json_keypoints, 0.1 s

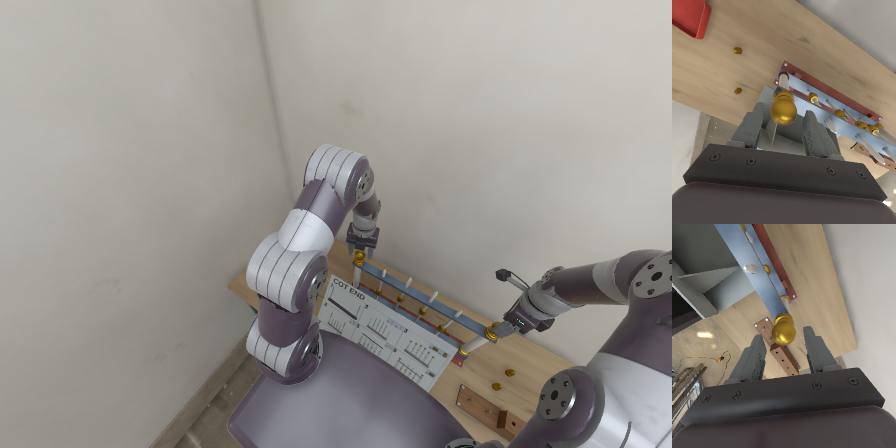R 434 -229 319, -1 0 -100, 95 -32 -1, 54. L 434 219 304, 1 0 -100, 29 -96 0, 54. Base. Camera 9 42 976, 55 36 -76, 55 -84 0
{"right": {"points": [434.6, -228.8, 438.9, 398.6, -217.1, 319.2, 468.6, -241.0, 318.7]}, "left": {"points": [432.9, 218.7, 424.3, 444.4, 183.2, 304.4, 423.0, 254.1, 304.2]}, "base": [0.0, 0.0, 0.000]}

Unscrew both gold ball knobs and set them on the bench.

{"right": {"points": [434.4, -228.8, 439.2, 407.3, -202.7, 319.4, 459.5, -255.1, 319.0]}, "left": {"points": [433.0, 218.1, 415.8, 444.7, 182.6, 295.9, 423.2, 253.5, 295.7]}, "base": [-0.1, -0.1, 0.000]}
